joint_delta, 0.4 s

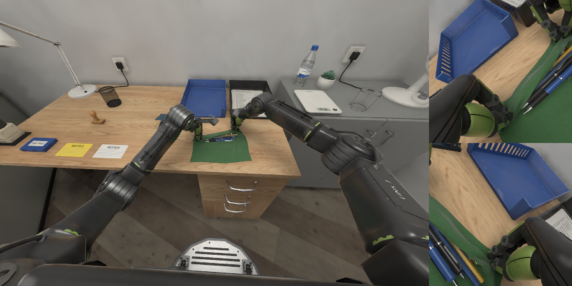R joints 74 22 -76 63 70 -53 9, 647 -72 745, -2 4 -100, 85 53 0, 0, tips 16 41 125, 27 49 125, 6 49 125, -9 40 59, -21 39 53. L joints 44 16 -36 96 20 -90 36, 566 101 752, 0 -4 -100, -100 4 0, 0, tips 15 -42 125, 25 -46 124, 6 -49 125, -10 -43 56, -22 -42 50. Torso joints 263. Base. Camera 101 4 1230, 67 3 -74, 5 -100 0

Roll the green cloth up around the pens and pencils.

R508510504522500484511500t502532484i492485493m498486492r500501498l500501498 L500500500502500499500500t503467484i493513494m499514492r500500500l500500500 B500500500
